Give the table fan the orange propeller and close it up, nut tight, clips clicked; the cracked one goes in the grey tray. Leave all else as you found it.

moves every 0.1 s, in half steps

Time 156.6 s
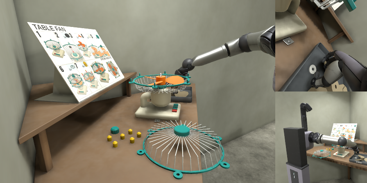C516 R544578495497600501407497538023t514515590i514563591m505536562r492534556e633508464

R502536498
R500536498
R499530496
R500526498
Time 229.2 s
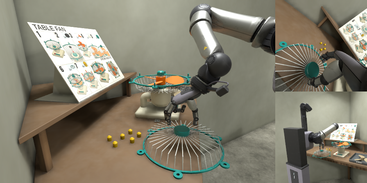C516 R532564375501600500402501522066t512500604i520579605m505578605r492533556e564480434

R502530498
R502538498
R500534498
hold
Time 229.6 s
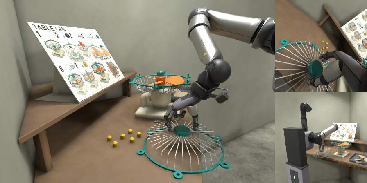C516 R532569375501600500402501522066t512500604i520579605m505578605r492533556e562483432

R502510500
hold
hold
hold
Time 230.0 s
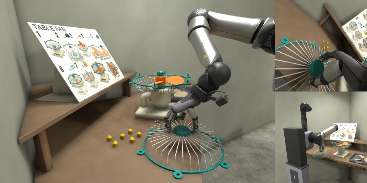C516 R532571375501600500402501522066t512500604i520579605m505579605r492533556e561484432

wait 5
Rt500509500i500492500m500492500
Rt500513500i500488500m500488500
Rt500513500i500488500m500488500
Rt500501500i500497500m500495500
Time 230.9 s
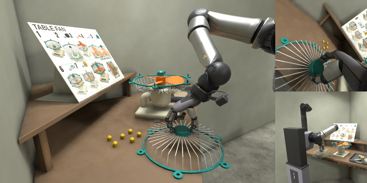C516 R532571375501600500402501522046t512510604i520568605m505569605r492533556e561484432

Rt500506500i499498500r500501499
Rt501516498i499494499m500495499r500500498
Rt502525495i499489499m500491498r500500497
R500502500
Rt502525495i499485498m500488498r500500498
Rr500500498
Rr500500498
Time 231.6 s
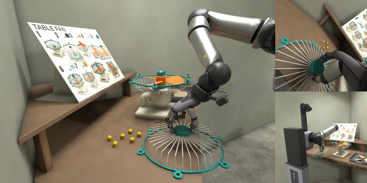C516 R532571375501600500402501522043t512512605i521567605m505568605r492534551e561484432

Rt502525494r500500498
hold
Rr500500498
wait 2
R500476498r500501499
R500450498
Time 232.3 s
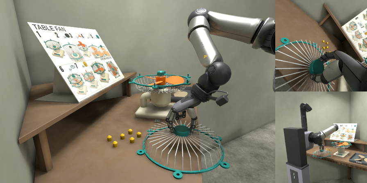C516 R532570375501600500402501522043t512512604i521567605m505568605r492534548e561484432

R501412492
R502388488e540436510
R503374477t503525494r500501499e543434506
R504372473e542436500
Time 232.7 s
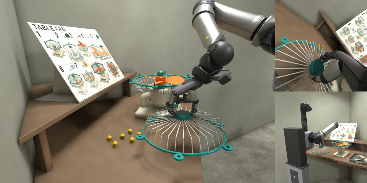C516 R532554373501600500402501522043t512512604i521567605m505568605r492535548e567474434

R504372471e544438495
R502372475e544444497
R502374484e547452503
R500376500e551462515
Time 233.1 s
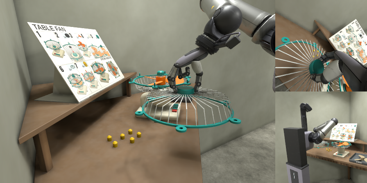C516 R532532369501600500402501522043t513512605i521567605m505568605r492536547e575464434

R497388535e561482539
R492404570e572502562
R491434586e569518568
R491458586e560524560
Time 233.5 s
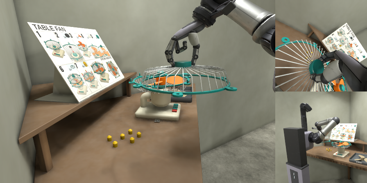C516 R531516378501600499402501522043t513512605i521567605m505568605r492536547e586463442

R493476576e550528551
R493480574e548530547
R490482591e556540552
R487482613e565550555
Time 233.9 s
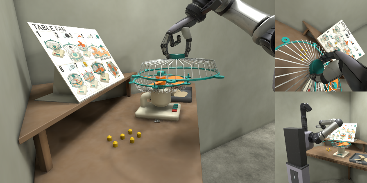C516 R530512392501600499402501521043t513512605i521567605m505568605r492536547e595468451

R487488627e569558554
R487492629
R489496625
R486500623
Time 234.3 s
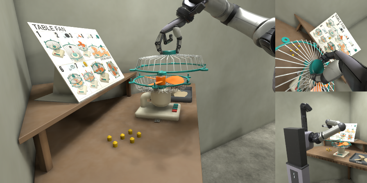C516 R528510414501600499402501521043t513512605i521567605m505568605r492536547e606478460

R486504621
R488508621
R489514615
R489520603
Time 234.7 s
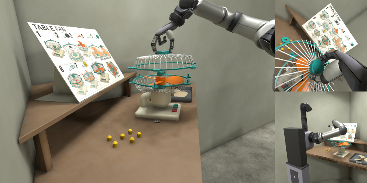C516 R525512435501600499402501521043t513512605i521567605m505568605r492536547e614485463

R493532572
R496542537
R500544512
R500538500
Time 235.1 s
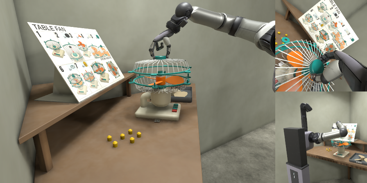C516 R524519445501600499402501522043t513512605i521567605m505568605r492536547e616489464

R500524498
hold
hold
hold
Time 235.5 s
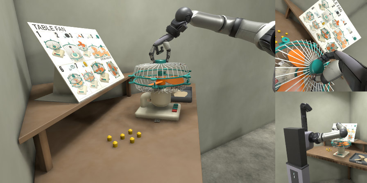C516 R524522445501600500402501522043t513512605i521567605m505568605r492536547e617490465

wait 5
R501496496
hold
hold
hold
R500506498502498500500t501525494i497486497r499501500
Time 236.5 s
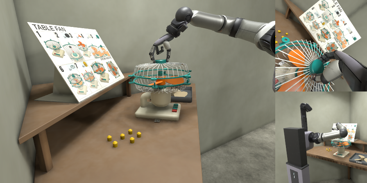C516 R524522444501600500402501522043t513512605i521567605m505568605r492536547e617490465

R500514498
R500520498502496502500
R500520498502496502500
R502518498
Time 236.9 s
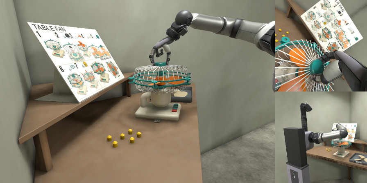C516 R524525444500600501402500520043t512512604i519568605m505568605r491536547e617491465

R502516498
R500514498
R500512498
hold
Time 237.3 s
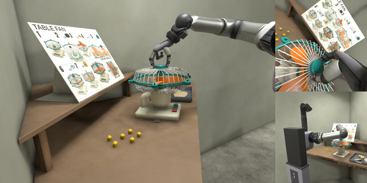C516 R524528445500600501402500519043t512512604i519568605m505568605r491536547e618492465

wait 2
R499500496t501519497i499489499m500492499
Rt500506500i500496500m500497500
Rt500499500i500501500m500501500
Rt500498500i500502500m500502500
Rt500497500i500503500m500503500
Rt500497500i500504500m500504500
Ri500502500
Ri500499500m500503500
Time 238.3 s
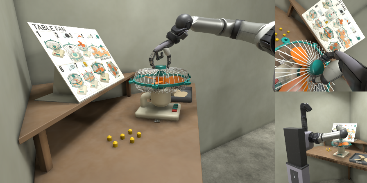C516 R524528444500600501402500519053t512507605i520572605m505573605r491536547e618492465

R500494500
R500468498500502500500i500499500
R497442494500508500500t500498500r500500501e490486498
R482424474500516500500t501499500m500498500r500499504
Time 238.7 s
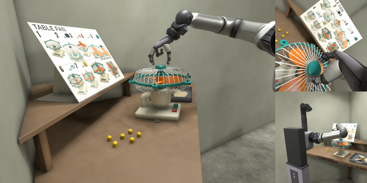C516 R524523444500600501402500522053t512506605i520571605m505574605r491536548e617491465

R464428453500524500500t501500500r501498505
R442450426502528500500r501498506
R427478406502532500500t500501500
R420510397500534500500r500499503e383442449
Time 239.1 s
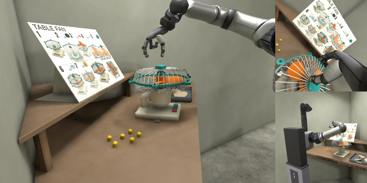C516 R515515432501600501407500538052t513507605i520571605m505572605r492534554e604481461

R420536397500536500500e378460442
R424556402500536502500
R427570406500534502500
R434584413498534502500
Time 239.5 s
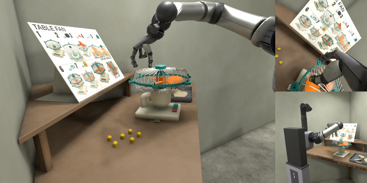C516 R501525416501600501417500556052t513507605i520571605m505572605r492533555e584475450

R439594420498534502500
R449606431498534502500e404534428
R454612438500534502500e410548429
R462620449500534502500e419560431
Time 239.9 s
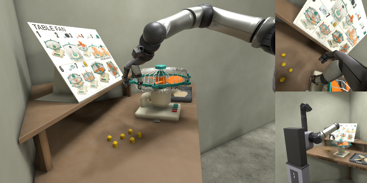C516 R492543404501600500430501572052t513507605i520571605m505572605r492533555e567479437

R469624456500536502500e429566434
R477628467500534500500e443572442
R484624476500532500500
R492606485500528502500
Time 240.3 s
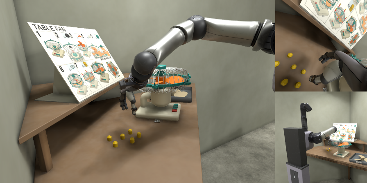C516 R488564399501600500446501584052t513507605i520571605m505572605r492533555e556491426

R497584490498522502500
R499560496500514502500
R502544498500508500500
R502524500
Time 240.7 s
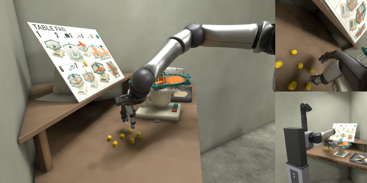C516 R488575399501600500453501588052t513507605i520571605m505572605r492533555e552498421

R502510498
hold
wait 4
R502506498t500507500i500492500m501492500
R504512497t500511500i500488500m501488500
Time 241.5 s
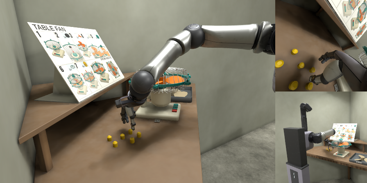C516 R488576398501600500453501589049t513508605i520569605m505570605r492533555e552499421

R504518497t500511500i500489500m500488500
R504518497t500505500i500495500m500495500
R504518499t500504500i500498500m500497500e500514502
R504516499t500502499i500498499m500498499e500514502
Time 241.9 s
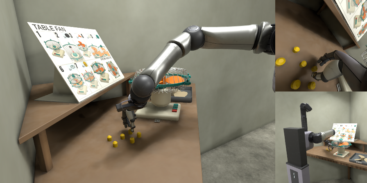C516 R488579398501600499453501588029t513518605i520559605m505560605r492533555e552501420

R502516500t501510498i500494499m500494499r500501499e500512500
R502514498t500504499i500498500m500498500r500501500e500514500
R502512498t501510498i500496500m500496499r500500499e500512500
R502510498t499496501i500503501m500503501r500500501e500506498
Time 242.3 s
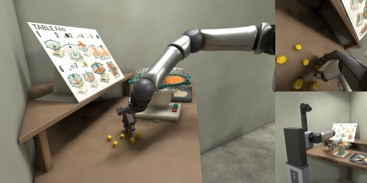C516 R489582398501600499453501588018t513525603i520555605m505555605r492534555e552503420

Re500502498
Rr500500501
Rm500501500
hold
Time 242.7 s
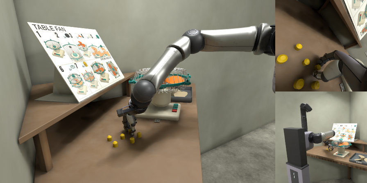C516 R489583398501600500453501588025t512520605i520558606m505558605r492534555e552504420

hold
R500498500t500506500i500494500m500495500
hold
Ri500493500m500495500
R502498500t500505500i500494500m500494500
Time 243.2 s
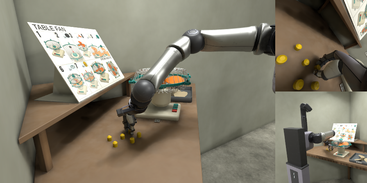C516 R488583398501600500453501589014t513526605i520551606m505553605r492534555e552504420

Rt500504500m500495500
Rt500503499i500497499m500498499
Rt501509497i499495498m500497498r500500498
Rt502515494i499493497m499494496
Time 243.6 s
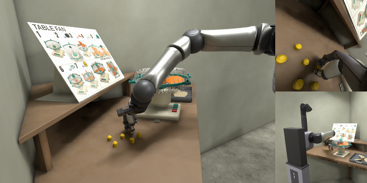C516 R489583398501600500453501588009t513528604i520548605m506551605r492534555e552503420

Rt502516494i499492497m499493497r500500497
Ri498491497m499492497
Rr500500498
Rt501514495r500500498
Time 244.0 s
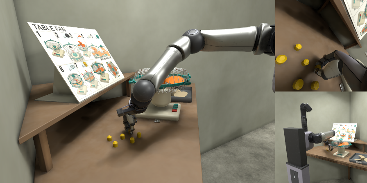C516 R489583398501600500453501589007t513530604i520548606m504550605r492534552e552503420

Rr500500498
hold
Rr500500498
hold
R502494498
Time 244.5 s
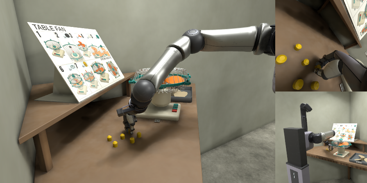C516 R489583398501600500453501589007t513529604i520548606m504550605r492534549e552503420

R502468498500502500500r500501498
R502436500500504502500
R500402500500508502500e510448515
R502380500500510500500e512438512
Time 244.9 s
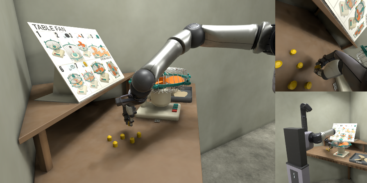C516 R488572399500600499456500590007t513529604i520548606m504550605r492535547e553498421

R502368500500512500500r500501499e514436510
R501364506500514500500e518436509
R502368524500514500500e523440517
R503376546500514498500e528444524
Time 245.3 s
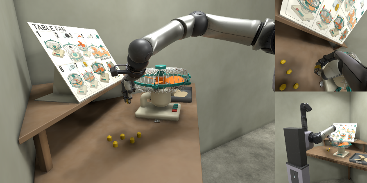C516 R489549401500600499463501593007t513529604i520548606m504550605r492536546e555488423

R505388570500512498500e533450533
R505400588500512500500e536458539
R507412602500512500500e539468545
R507424610500514500500e539476545
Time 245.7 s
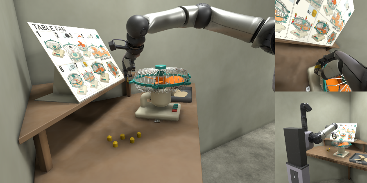C516 R489533416500600499470501595007t513529604i520548606m504550605r492536546e561480430

R507442614500514500500e537486543
R507462612502512500500e532492538
R506494590502510500500e523504531
R503518560502508500500e511512521
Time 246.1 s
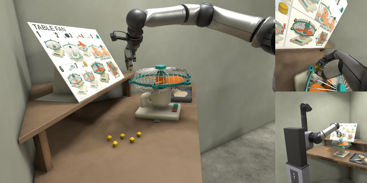C516 R490528434500600499477501597007t513529604i520548606m504550605r492536546e567478437

R503534530t500514495
R502534510
R502524500
hold
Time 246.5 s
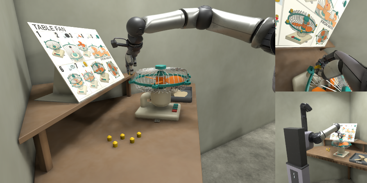C516 R490533437500600499478501598007t511529604i519548605m504550605r492536546e567481438

hold
hold
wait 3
R500506498
R500514500
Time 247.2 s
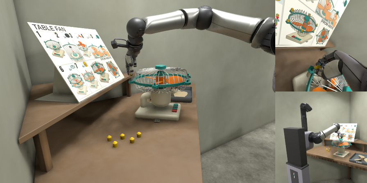C516 R490534436500600499478501598007t511529604i519548605m504550605r492536546e567481438

R500520500
R500522500
R500520500
R500516498
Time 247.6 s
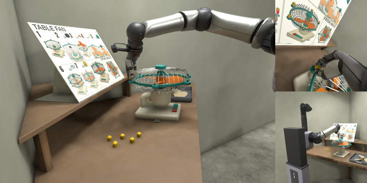C516 R490537437500600499478501598007t511529604i519548605m504550605r492536546e567482439

hold
hold
hold
R502498500
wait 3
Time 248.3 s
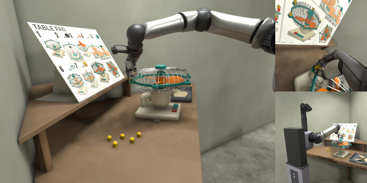C516 R490539437500600499478501598007t511529604i519547605m504550605r492536546e566483439

Rt502511496i499493497m500494497
R502500500t501504499i500498499m500498499
R502498498t500499500i500501500m500501500
R502494498t500499500i500503500m500503500
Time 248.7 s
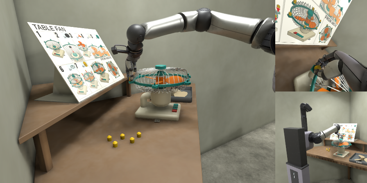C516 R490539437500600499478501598010t511527604i520548605m504551605r492536546e566483439

R502478498t500498500i500504500m500504500
R500462500t500497500i500504500m500504500
R500464512t500495500i500507500m500504500r500499504e507492503
R500478524t501497500i500505500m501503500e507502509
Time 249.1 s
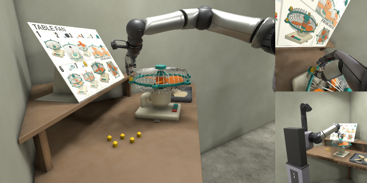C516 R490534438500600500478501598019t511523604i520555605m504555605r492535548e567481438

R500500526t501498500r500499504
R499516518r500499505
R499526508
R500526502r500499504
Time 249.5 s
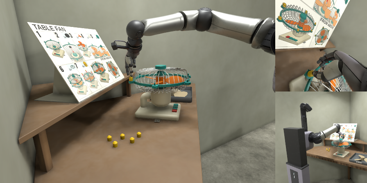C516 R489535441500600499478501598022t512522604i520556605m505557605r492534554e568482440

R502532500
R500536502t501500501
hold
Rt500498501
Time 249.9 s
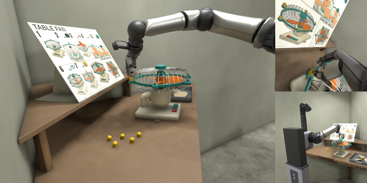C516 R490535441499600499478501598020t513524604i520556605m505557605r492533556e568483440

Rt500497502
hold
hold
R496506503501496496500t499494502i500502500m500502500
R497478494503492495500
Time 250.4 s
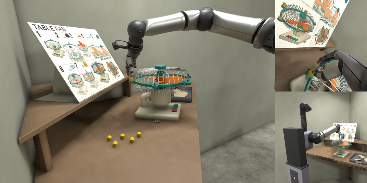C516 R490535441499600498477502597022t513523605i520557605m505557605r492533556e568483440

R498456472504484497500t499493501
R501438437502478500500e504470489
R505448400502472502500t500500499e498476484
R504476378502468500500t500503499
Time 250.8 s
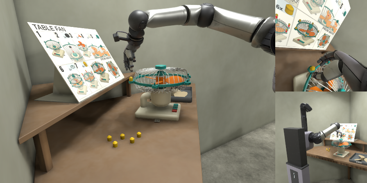C516 R490527431500600499465501594028t512518605i520558605m505558605r492533556e569478439

R502510370502466500500
R502532368500466500500
R503550372498466500500e471512470
R504564378498466500500e467522469
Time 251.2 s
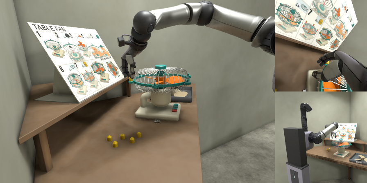C516 R490533409500600500447500585026t512520605i520558605m505558605r492533556e565477433

R503578386500466500500e465530469
R502588394500466500500e465534467
R502598407500466500500e465540467
R504608419498466500500e467548471
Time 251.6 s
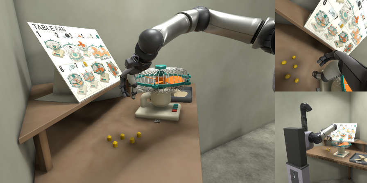C516 R490548392501600500431500572026t512520605i520558605m505558605r492533556e559483428

R502616435498466500500e472554478
R502620449498468500500e475558480
R503608465500472500500e482554487
R503590479500476500500
